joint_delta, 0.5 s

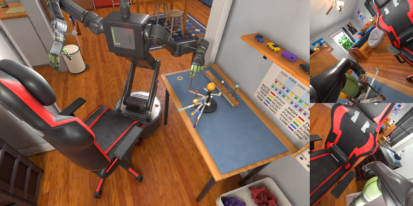R joints -1 120 8 136 83 -50 61, 379 -290 989, 0 0 -100, 100 0 0, 96, tips 15 -12 123, 21 106 124, 4 106 125, -13 107 122, -28 104 102. L joints -43 17 92 127 100 -80 -38, 157 502 912, 41 0 -91, -91 2 -41, 26, tips 15 -27 124, 24 -68 125, 6 -67 125, -11 -42 56, -22 -42 50. Torso joints 338. Base. Camera 1065 530 1604, -64 -21 -74, -30 95 -1

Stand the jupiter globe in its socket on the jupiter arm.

Rt500500500 L505488494498499501487485t501490497i499504499m500505498r500500500l501501501 B500500500
